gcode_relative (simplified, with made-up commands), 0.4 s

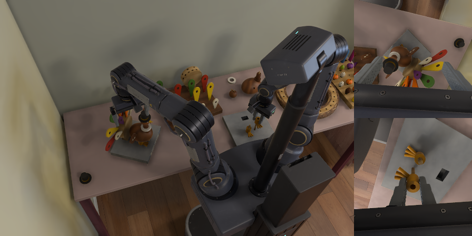R 263 -185 107, 0 0 -100, 93 36 0, 23. L 344 381 340, 0 0 -100, 0 100 0, 110. Base. Camera -413 538 1318, 55 -25 -79, -42 -91 0

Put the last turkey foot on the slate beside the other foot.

T1 G91 G1 X0.2 Y-0.5 Z-10.2 A0.0 B0.0 C0.0 S0.0
